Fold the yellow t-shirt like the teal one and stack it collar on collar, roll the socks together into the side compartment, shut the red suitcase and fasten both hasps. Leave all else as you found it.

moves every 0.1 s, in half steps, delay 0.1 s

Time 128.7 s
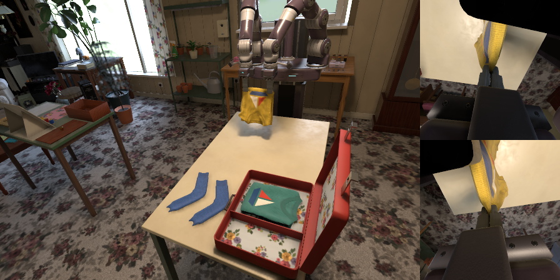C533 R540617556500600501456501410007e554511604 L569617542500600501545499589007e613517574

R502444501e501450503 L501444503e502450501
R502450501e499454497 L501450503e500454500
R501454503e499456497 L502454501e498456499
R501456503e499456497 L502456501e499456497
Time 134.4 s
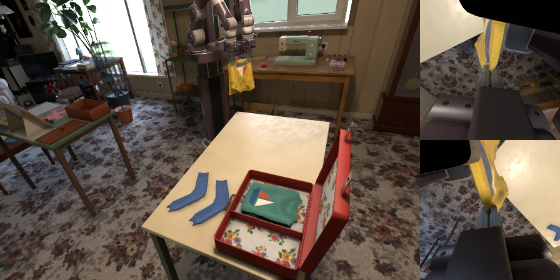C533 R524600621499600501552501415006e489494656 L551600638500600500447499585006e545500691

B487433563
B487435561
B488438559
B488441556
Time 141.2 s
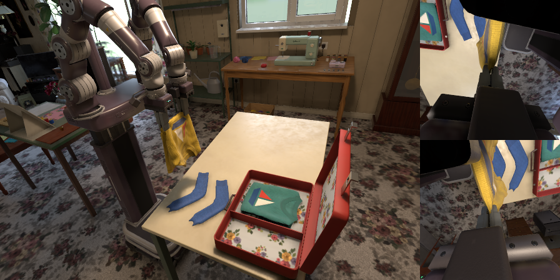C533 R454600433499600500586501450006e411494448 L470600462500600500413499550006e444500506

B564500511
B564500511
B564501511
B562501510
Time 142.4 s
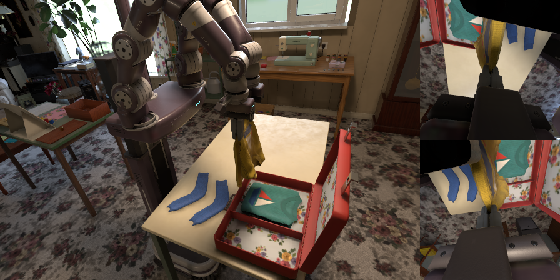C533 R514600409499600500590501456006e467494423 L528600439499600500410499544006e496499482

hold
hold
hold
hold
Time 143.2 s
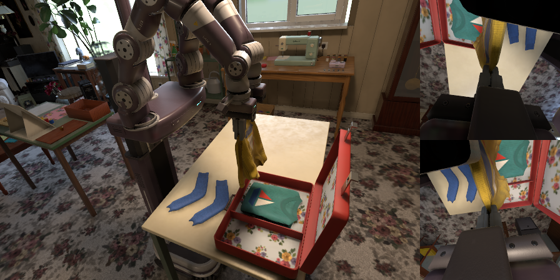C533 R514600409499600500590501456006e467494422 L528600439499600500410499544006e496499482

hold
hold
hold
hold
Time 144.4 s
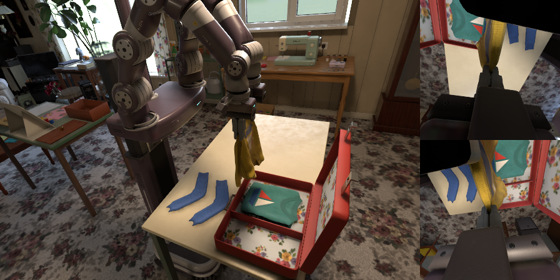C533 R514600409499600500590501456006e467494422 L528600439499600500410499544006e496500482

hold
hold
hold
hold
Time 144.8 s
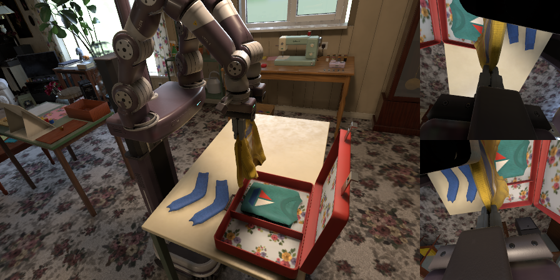C533 R514600409499600500590501456006e467494422 L528600439499600500410499544006e496500482

hold
hold
hold
hold
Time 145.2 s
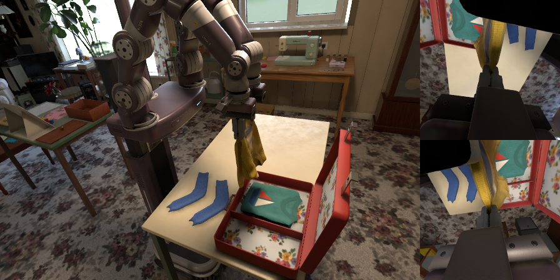C533 R514600409499600500590501456006e467494422 L528600439499600500410499544006e496500482

hold
hold
hold
hold
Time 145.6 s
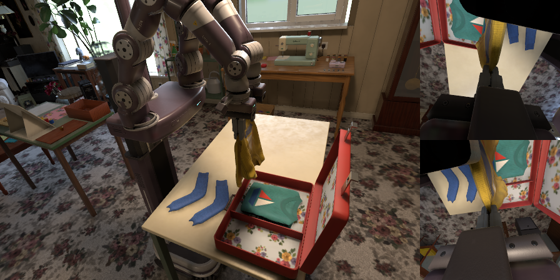C533 R514600409499600500590501456006e467494422 L528600439499600500410499544006e496500482

hold
hold
hold
R508500501499500496500 L509500499497500497500
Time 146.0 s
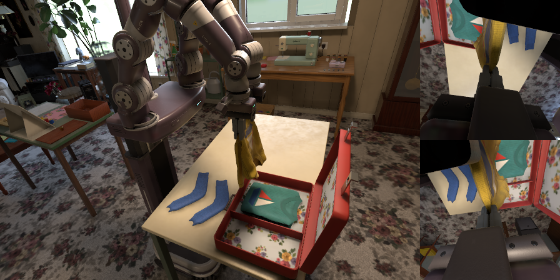C533 R514600409499600500590501456006e467494422 L528600439499600500410499544006e496500482

R518502498498500493500 L518502498493500495500
R520502497497498490500 L522502497493500495500
R522504497497498490500 L525502496494500494500
R528508493496500488500 L529508491493500491500
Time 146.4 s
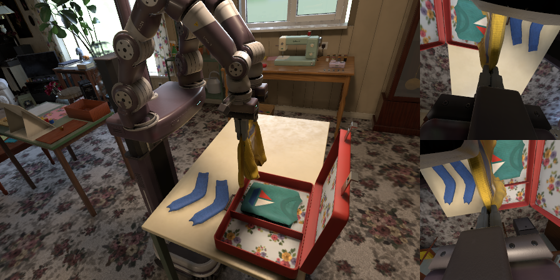C533 R517600409503600499590497456006e468494422 L531601438501600497410503544006e498500482

R533512484497500486500 L533512484489500490500
R537514481495500485500 L538514482487500489500
R537516481495500483500 L538516482487498489500
R538516482493500483500 L537516481487498489500
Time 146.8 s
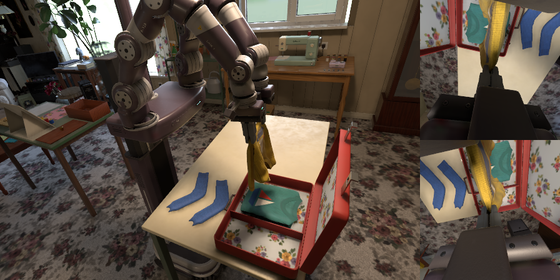C533 R525604405513599496589487456006e472497421 L540604435509599490411512544006e501503481

R538514482493500483500 L537514481487500489500
R536514483493500485500 L536514483488500487500
R536514483495498483500 L538516484488498487500
R537516481495498483500 L538516482488500487500
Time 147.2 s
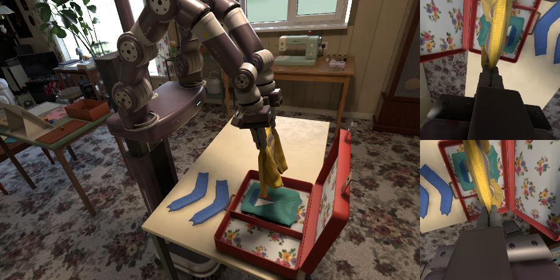C533 R533607402523597493587477457006e474500419 L547607431515597482412522542006e503505480

R537516481493500483500 L538516482488500487500
R538514482493500485500 L537514481488500487500
R536514483493500485500 L536514483488498487500
R531516486495500485500 L531516486491498490500
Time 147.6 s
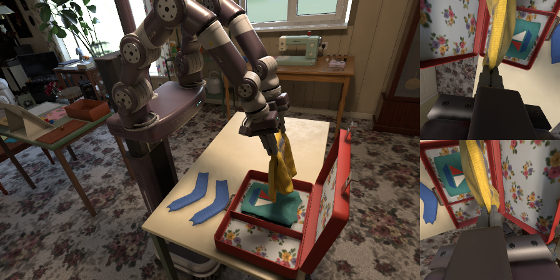C533 R542611398534593489584465458006e479505417 L556611426525593474415534540006e508510478

R524518487496500488500 L526518488493500491500
R521518489496500492500 L521518489495500492500
R521516489496500492500 L520518490494500494500
R520516490496500492500 L520516490494500494500
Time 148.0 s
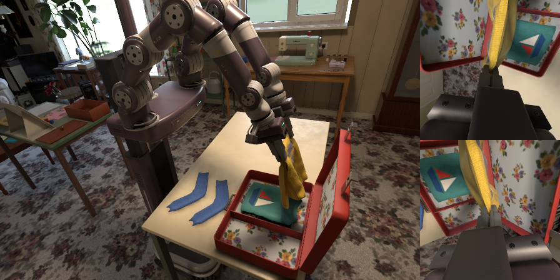C533 R548615395541590487581458459006e483509415 L562615423530590469417540538006e511514476

R520516490497500490500 L520516492494500494500
R518516492 L518514492
R513512494 L515510495
R508504496 L507504498499500497500
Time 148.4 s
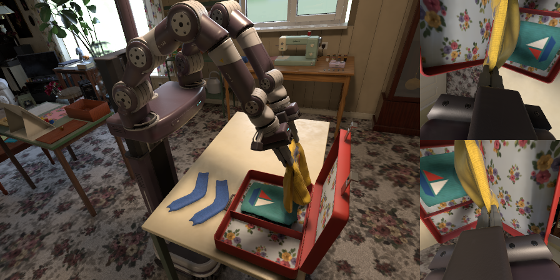C533 R552619392545588485579453460006e486513414 L566619421532589467418544536006e513518474

L502500501
L497498501
hold
hold
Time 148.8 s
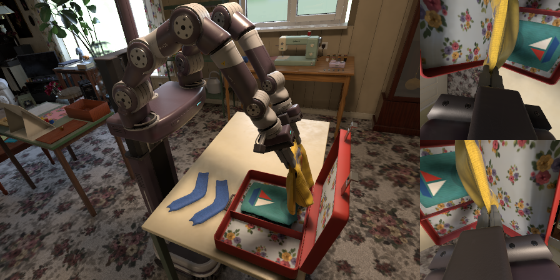C533 R553619392545588485579453460006e486513414 L567619421533588466418544536006e514518474

hold
hold
hold
R497496503 L497496503
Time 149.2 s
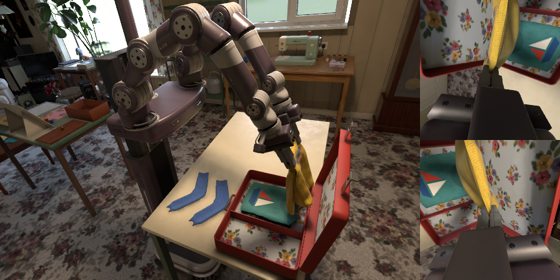C533 R553619392545588485579453460006e486513414 L567619421533588466418544536006e514518474

hold
hold
hold
hold
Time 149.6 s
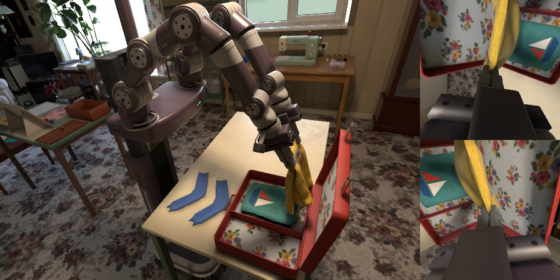C533 R553619392545588485579453460006e486513414 L567619421533588466418545536006e513518474

hold
hold
hold
hold
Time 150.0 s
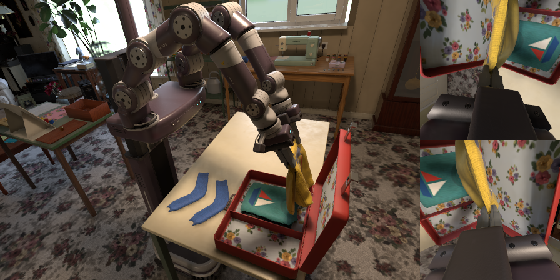C533 R553619392545588485579453460006e486513414 L567619421533588466418544536006e513518474

hold
hold
hold
hold
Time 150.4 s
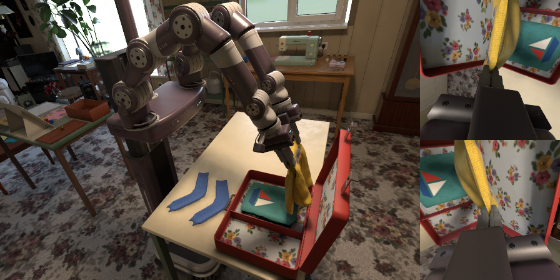C533 R553619392545588485579453460006e486513414 L567619421533588466418544536006e513518474

hold
hold
hold
hold
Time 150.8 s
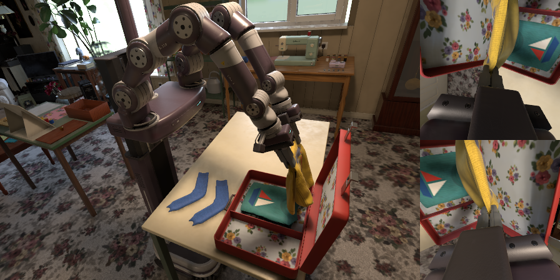C533 R553619392545588485579453460006e486513414 L567619421533588466418544536006e513518474

hold
hold
hold
hold
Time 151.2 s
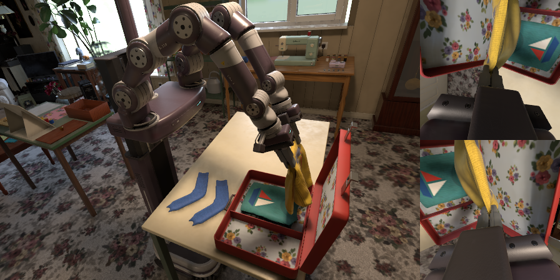C533 R553619392545588485579453460006e486513414 L567619421533588466418544536006e513518474

hold
hold
hold
hold
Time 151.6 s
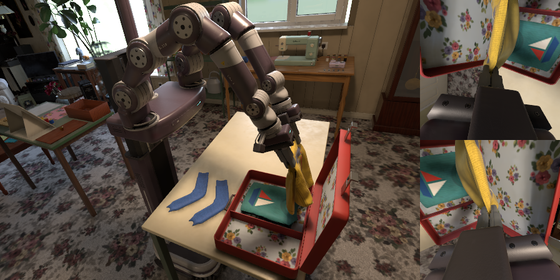C533 R553619392545588485579453460006e486513414 L567619421533588466418544536006e513518474

hold
hold
hold
hold
hold
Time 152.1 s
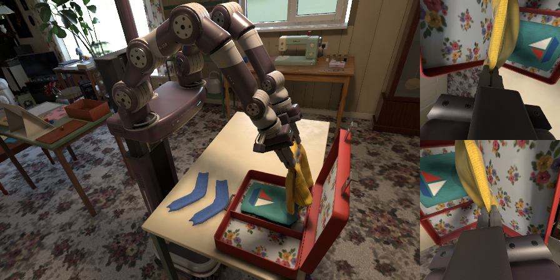C533 R553619392545588485579453460006e486513414 L567619421533588466418544536006e513518474

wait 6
R507510498498502499500 L506510500
R514524497 L513524498
R518532496 L518532496
R518532496 L518532496501498498500
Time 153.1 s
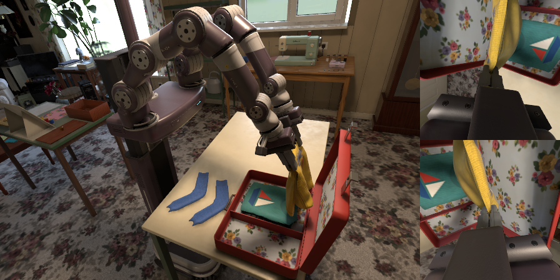C533 R555623392545588485579453460006e488516413 L569623421533588467418544536006e515521473

R516530497 L518530498
R514528497 L515528499501500498500
R510526497 L511526500
R507526498 L506526500
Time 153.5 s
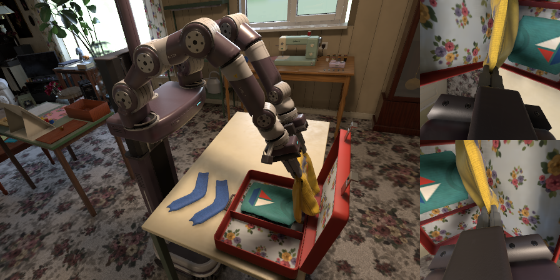C533 R559630391545588485579453460006e493524412 L573630420533588467418544537006e519528471

R503528499 L504526499
R500526500500500500500 L502526501
R489522507 L489524507
R476520513 L474520512
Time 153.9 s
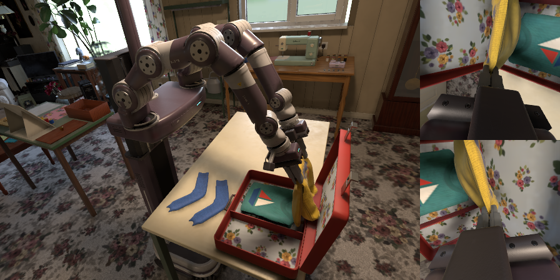C533 R559636391544588485579454459006e494528411 L573636420533588467418544537006e520533470

R469518516 L467518516
R466518517 L469518516
R470522517500500500500 L470520517499500502500
R475524516 L474522514
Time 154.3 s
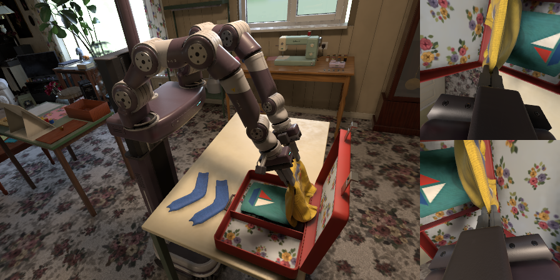C533 R553640393545588486579453459006e492529412 L568640422533588467418545536006e519533470

R476524515501500503500 L474524512501500503500
R474524514 L474524512
R474524514501500503500 L472524513501500503500
R474522514 L474524514
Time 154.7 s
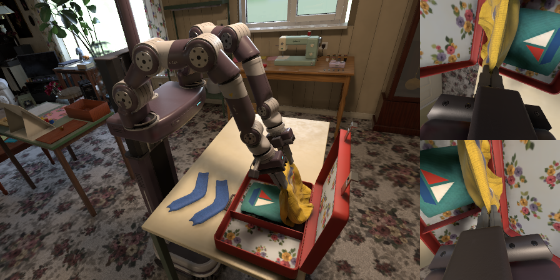C533 R549645396544589486579455459006e493532413 L563645425532589468417543537006e518534469

R474524514501500503500 L474524514501500503500
R476522513 L476520513
R485514507 L484514509
hold
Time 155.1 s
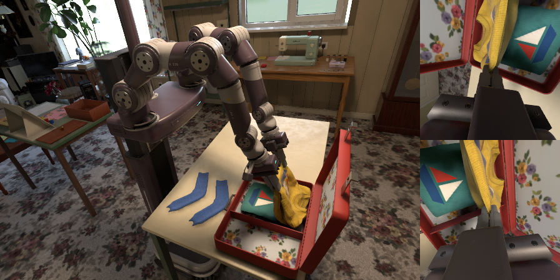C533 R543651398542590487580456459006e493534413 L558650427530590468417541537006e518537468

hold
R499498502 L499496502
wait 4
R485512507501500503500 L485512507501500503500
R472526513502500505500 L472526513503500503500
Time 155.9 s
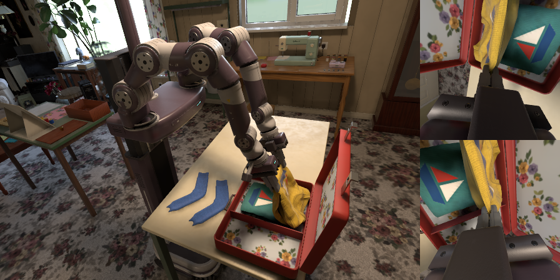C533 R543651398542590487580457459006e493535413 L558650427530590468417541537006e518537468

R464532517502500507500 L464532517505500504500
R464530517502500507500 L464532517504500506500
R464532517502500507500 L464534517504500506500
R464532517502498507500 L467532516504500506500
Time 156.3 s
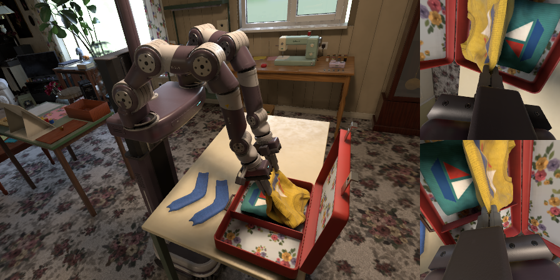C533 R535659402537592489582462458006e494539413 L550659431526592472415536539006e517541466

R464532517504498508500 L466532517504500506500
R467532516504500508500 L466532517504500506500
R469532514503500510500 L467530516506500506500
R471528515504500512500 L469528514509500510500
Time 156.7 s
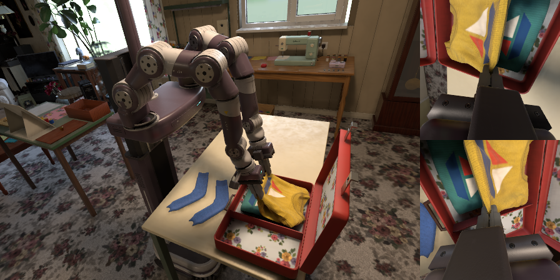C533 R529666405531595491585468458006e495544414 L543666434522594475414531540006e516546464

R471526515504500512500 L471526515511500510500
R471526515504500512500 L473526516511500510500
R471528515503500514500 L471528515509500510500
R472526513505500515500 L472526513509502510500
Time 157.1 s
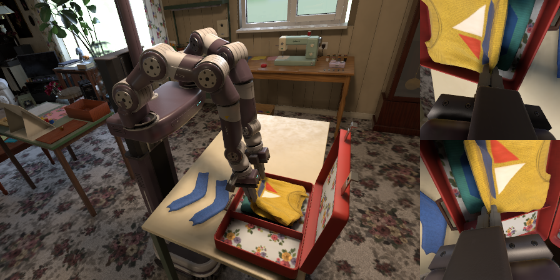C533 R524671407523597493587476457006e496547414 L538671436516597482412522542006e515549463

R477520511504500512500 L476520513509500510500
R484514509503500510500 L482514508508500507500
R486512510504500508500 L485512507507500505500
R486512510502500507500 L487512508507500505500
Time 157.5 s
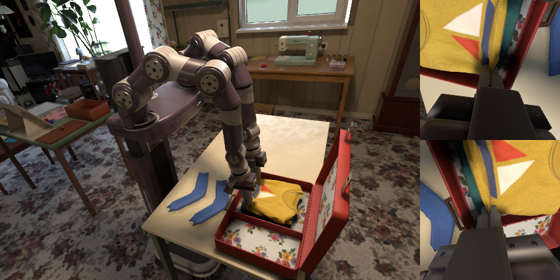C533 R519676409515599496589485456006e498551414 L534676438509599488411514543006e515553461

R485512507502500507500 L487514508507500505500
R487512508502500507500 L485512507507500505500
R492508505502500505500 L490506505
Re502506501 Le495506507
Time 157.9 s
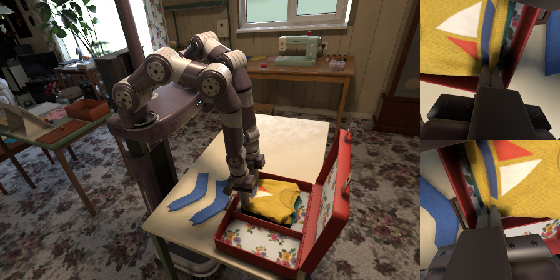C533 R517679410511599497589489456006e498553415 L532678439507599492411510544006e514555460

hold
hold
hold
hold
R497498501499500502514 L497500501500500500514
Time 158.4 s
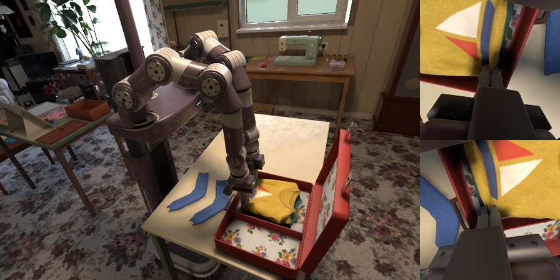C533 R517679410510599497589490456006e498553415 L531678440507599492411510544006e514555461

hold
R497496501 L496498501
R497492501 L498494499502500501500
R497480501 L497482501
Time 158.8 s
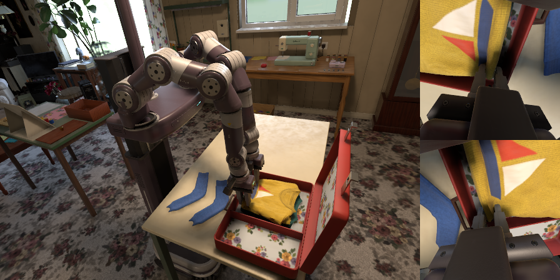C533 R517678410510599497589490456020e498553415 L531678440507599492411510544020e513555461

R497470501 L497470501501500503500
R497464503501500503500 L495462502
R497460501501500504500 L497460503501500503500
R500446500501500504500 L501446498504500501500
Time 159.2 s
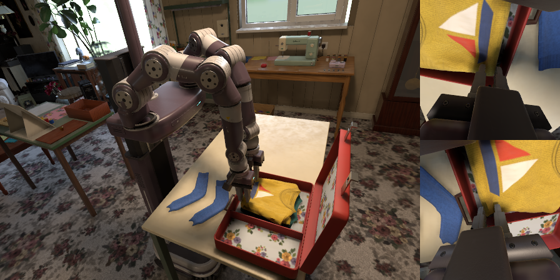C533 R516671410508600498589491456020e497546415 L530671440505600493410508544020e513549462

R505432498502500507500 L506430496505500504500
R510422497502500507500 L508422495507500505500
R508420496502500507500 L508422496507500505500
R508426496500500506500 L507426498505500504500
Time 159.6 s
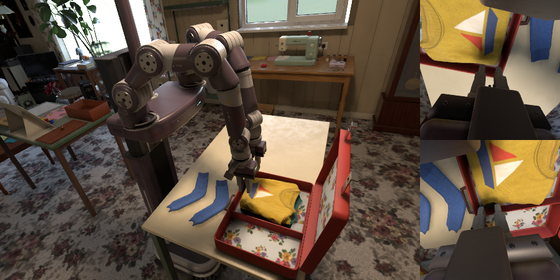C533 R518658410505600499590495456020e495536415 L532658439503600496410504544020e512539463

R508428496501500504500 L507428498503500503500
R507430498501500504500 L508432496503500503500
R505432498501500504500 L506432496504500501500
R505432498501500504500 L506432496504500501500
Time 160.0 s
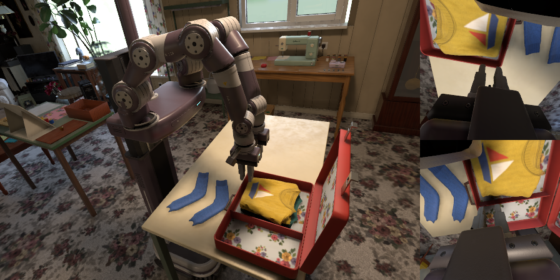C533 R519642409501600499590498456020e489521417 L534642438501600499410501544020e510526468

R505436498 L505436498
R504458499501500503500 L503458499501500503500
hold
R500498500
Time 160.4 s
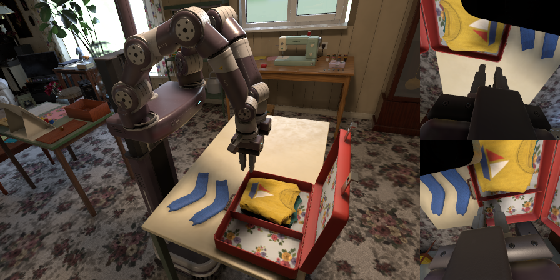C533 R520633409500600500590500456020e486516417 L534633438500600500410500544020e508520470

hold
L499498502
hold
hold
